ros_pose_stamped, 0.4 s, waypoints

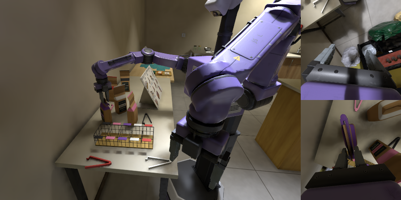R 649 -245 1008, 0 0 -100, -95 -32 0, 24. L 440 420 1137, 0 0 -100, -51 86 0, 94. Base. Camera 610 603 1440, -27 -84 -47, -96 29 2
right_pose: {position: {x: 0.6486, y: -0.2450, z: 1.0081}, orientation: {x: -0.813, y: 0.582, z: -0.002, w: 0.001}}
right_gripper: {position: 0.0239}
left_pose: {position: {x: 0.4404, y: 0.4195, z: 1.1369}, orientation: {x: -0.267, y: 0.964, z: -0.001, w: 0.001}}
left_gripper: {position: 0.0940}
base: {forward: 0.0000, left: 0.0000, turn_left: 0.000}

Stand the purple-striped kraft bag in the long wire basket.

right_pose: {position: {x: 0.6568, y: -0.2697, z: 1.0134}, orientation: {x: -0.813, y: 0.583, z: 0.000, w: 0.004}}
left_pose: {position: {x: 0.4404, y: 0.4194, z: 1.1370}, orientation: {x: -0.267, y: 0.964, z: -0.001, w: 0.002}}
base: {forward: 0.0000, left: 0.0000, turn_left: 0.001}
